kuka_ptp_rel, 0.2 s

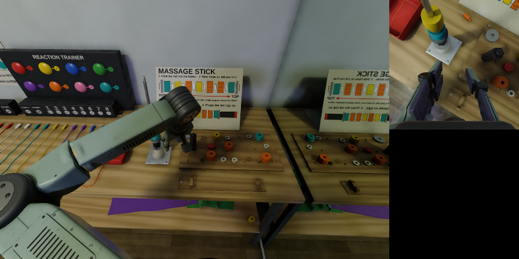R joints -80 90 79 125 110 96 98, 678 187 148, 34 28 -90, 64 -77 0, 42. Torso joints 615. Base. Head 11 42. Camera 238 17 621, 73 15 -67, 20 -98 0

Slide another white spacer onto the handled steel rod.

PTP_REL {A1 9.74, A2 3.61, A3 5.02, A4 -4.76, A5 -3.38, A6 1.52, A7 -18.29}
SET_torso({t1 3.2})
